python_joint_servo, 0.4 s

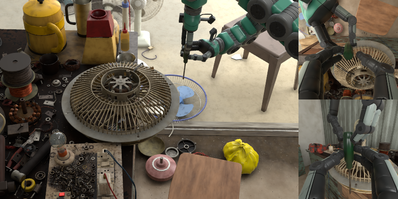R joints 32 18 -18 26 128 36 -67, 733 -89 198, 49 85 18, 86 -50 4, 17, tips 0 -16 145, 12 18 146, -12 18 146. L joints -31 21 5 3 -5 35 -49, 739 -82 240, 5 -2 -100, -33 94 -3, 31, tips 0 27 145, 12 -22 146, -12 -22 146. Camera 435 1195 1163, 24 -70 -67, -94 -35 3
right.servo_j([0.551, 0.318, -0.316, 0.453, 2.235, 0.630, -1.178])
right.gripper.move(0.017)
right.move_thumb(0.000, -0.016, 0.145)
right.move_index(0.012, 0.018, 0.146)
right.move_middle(-0.012, 0.018, 0.146)
left.servo_j([-0.541, 0.358, 0.082, 0.045, -0.084, 0.609, -0.863])
left.gripper.move(0.031)
left.move_thumb(0.000, 0.027, 0.145)
left.move_index(0.012, -0.022, 0.146)
left.move_middle(-0.012, -0.022, 0.146)

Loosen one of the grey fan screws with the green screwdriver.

right.servo_j([0.550, 0.318, -0.316, 0.453, 2.235, 0.630, -1.178])
right.gripper.move(0.002)
right.move_thumb(0.000, 0.001, 0.139)
right.move_index(0.012, 0.006, 0.142)
right.move_middle(-0.012, 0.003, 0.141)
left.servo_j([-0.542, 0.361, 0.083, 0.040, -0.078, 0.616, -0.865])
left.gripper.move(0.036)
left.move_thumb(0.000, 0.028, 0.146)
left.move_index(0.012, -0.026, 0.147)
left.move_middle(-0.012, -0.026, 0.147)
